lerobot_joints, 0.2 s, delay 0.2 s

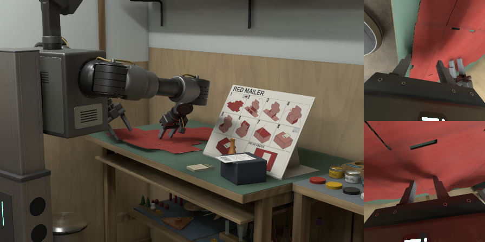R joints 79 11 -88 62 -49 9 66, 659 31 19, 15 63 -77, -96 26 2, 44. L joints 104 33 -122 124 -39 -23 62, 500 135 42, 35 -36 -86, 86 -24 45, 65. Torso joints 711. Base. Camera -1099 -1497 530, 76 62 -19, 63 -77 0
{"right_j1.pos": 78.9, "right_j2.pos": 11.2, "right_j3.pos": -87.8, "right_j4.pos": 62.5, "right_j5.pos": -49.0, "right_j6.pos": 8.5, "right_j7.pos": 66.1, "right_grip.pos": 40, "left_j1.pos": 103.8, "left_j2.pos": 33.2, "left_j3.pos": -122.4, "left_j4.pos": 124.3, "left_j5.pos": -39.1, "left_j6.pos": -22.9, "left_j7.pos": 62.4, "left_grip.pos": 59, "t1.pos": 710.9, "forward.pos": 0.0, "left.pos": 0.0, "turn_left.pos": 0.0}

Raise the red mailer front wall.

{"right_j1.pos": 78.1, "right_j2.pos": 11.9, "right_j3.pos": -88.7, "right_j4.pos": 65.5, "right_j5.pos": -46.9, "right_j6.pos": 5.2, "right_j7.pos": 65.7, "right_grip.pos": 40, "left_j1.pos": 111.1, "left_j2.pos": 23.0, "left_j3.pos": -122.8, "left_j4.pos": 124.6, "left_j5.pos": -50.0, "left_j6.pos": -26.3, "left_j7.pos": 78.6, "left_grip.pos": 58, "t1.pos": 711.0, "forward.pos": 0.0, "left.pos": 0.0, "turn_left.pos": 0.0}
